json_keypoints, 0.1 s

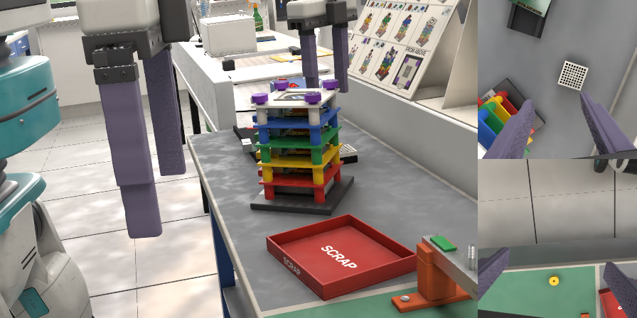R 403 -429 208, 0 0 -100, 0 100 0, 128. L 604 182 150, 1 0 -100, 78 63 1, 62. Base. Camera 510 -901 379, -7 95 -30, 99 4 -11
{"right": {"points": [403.2, -429.1, 327.9, 403.1, -503.0, 207.9, 403.3, -355.0, 207.9]}, "left": {"points": [603.7, 181.7, 269.9, 636.2, 207.7, 150.1, 572.6, 155.9, 149.6]}, "base": [0.0, 0.0, 0.000]}

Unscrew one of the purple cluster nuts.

{"right": {"points": [403.1, -428.9, 327.8, 403.1, -502.9, 207.8, 403.2, -354.9, 207.8]}, "left": {"points": [596.1, 168.8, 309.9, 636.0, 178.7, 189.9, 556.1, 160.0, 189.8]}}
